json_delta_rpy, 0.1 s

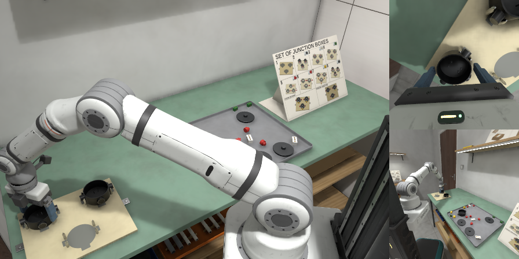R 732 -98 40, 0 0 -100, -98 18 0, 95. Base. Camera 189 457 824, 9 -79 -60, -99 -12 0

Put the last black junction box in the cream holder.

{"arm": {"position": {"x": -0.8, "y": -0.6, "z": 11.8}, "rotation": {"roll": 0.0, "pitch": 0.0, "yaw": -0.2}}}
